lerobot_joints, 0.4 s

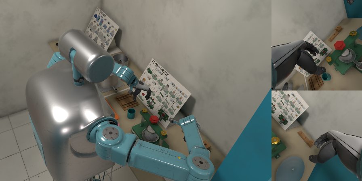R joints 91 55 -105 109 51 -51 59, 509 -233 288, 0 -1 -100, 98 20 0, 43, tips 15 18 124, 24 76 126, 6 76 126. L joints 59 36 -69 125 31 -92 67, 428 100 302, 1 0 -100, -99 15 -1, 58, tips 15 -10 124, 24 -83 126, 7 -83 125. Torso joints 434. Base. Camera -200 -653 1264, 45 58 -68, 84 -53 10
{"right_j1.pos": 90.8, "right_j2.pos": 54.8, "right_j3.pos": -105.2, "right_j4.pos": 109.0, "right_j5.pos": 50.8, "right_j6.pos": -51.0, "right_j7.pos": 59.2, "right_grip.pos": 45, "right_thumb_x.pos": 15.4, "right_thumb_y.pos": 17.8, "right_thumb_z.pos": 124.4, "right_index_x.pos": 23.6, "right_index_y.pos": 76.1, "right_index_z.pos": 125.6, "right_middle_x.pos": 6.2, "right_middle_y.pos": 75.7, "right_middle_z.pos": 125.7, "left_j1.pos": 58.6, "left_j2.pos": 35.9, "left_j3.pos": -69.2, "left_j4.pos": 125.3, "left_j5.pos": 31.4, "left_j6.pos": -91.6, "left_j7.pos": 67.4, "left_grip.pos": 61, "left_thumb_x.pos": 15.1, "left_thumb_y.pos": -9.8, "left_thumb_z.pos": 124.3, "left_index_x.pos": 24.0, "left_index_y.pos": -83.1, "left_index_z.pos": 125.6, "left_middle_x.pos": 6.5, "left_middle_y.pos": -83.2, "left_middle_z.pos": 125.4, "t1.pos": 434.2, "forward.pos": 0.0, "left.pos": 0.0, "turn_left.pos": 0.0}

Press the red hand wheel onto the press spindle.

{"right_j1.pos": 90.9, "right_j2.pos": 54.7, "right_j3.pos": -105.2, "right_j4.pos": 109.0, "right_j5.pos": 50.8, "right_j6.pos": -51.1, "right_j7.pos": 59.2, "right_grip.pos": 45, "right_thumb_x.pos": 15.5, "right_thumb_y.pos": 17.9, "right_thumb_z.pos": 124.4, "right_index_x.pos": 24.1, "right_index_y.pos": 75.8, "right_index_z.pos": 125.5, "right_middle_x.pos": 5.9, "right_middle_y.pos": 76.2, "right_middle_z.pos": 125.7, "left_j1.pos": 57.7, "left_j2.pos": 46.1, "left_j3.pos": -65.5, "left_j4.pos": 130.6, "left_j5.pos": 38.0, "left_j6.pos": -85.3, "left_j7.pos": 60.6, "left_grip.pos": 61, "left_thumb_x.pos": 15.6, "left_thumb_y.pos": -9.3, "left_thumb_z.pos": 124.3, "left_index_x.pos": 24.0, "left_index_y.pos": -83.3, "left_index_z.pos": 125.6, "left_middle_x.pos": 6.6, "left_middle_y.pos": -83.4, "left_middle_z.pos": 125.4, "t1.pos": 434.2, "forward.pos": 0.0, "left.pos": -0.2, "turn_left.pos": 0.0}
